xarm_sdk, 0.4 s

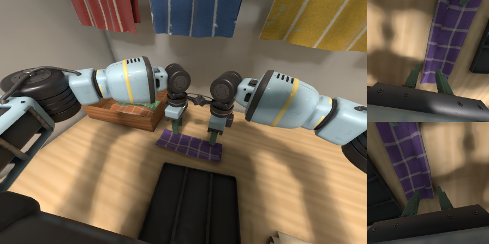R 544 -31 54, -5 0 -100, 99 -13 -5, 42. L 565 115 53, -5 0 -100, -99 13 5, 39. Base. Head 12 45. Camera 215 17 445, 69 15 -71, 21 -98 0
right.set_servo_cartesian([544.4, -30.7, 53.8, -177.2, 0.2, 82.5])
right.set_gripper_position(322)
left.set_servo_cartesian([565.1, 115.2, 53.1, 176.9, -0.2, -97.4])
left.set_gripper_position(299)
base.move(0.0, 0.0, 0.0)
head.move(12.1, 44.9)

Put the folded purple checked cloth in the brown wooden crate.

right.set_servo_cartesian([540.3, -29.6, 30.6, -177.2, 0.2, 83.0])
right.set_gripper_position(337)
left.set_servo_cartesian([560.3, 116.7, 29.2, 177.0, -0.7, -96.8])
left.set_gripper_position(345)
base.move(-0.2, 0.1, 0.0)
head.move(12.0, 45.0)
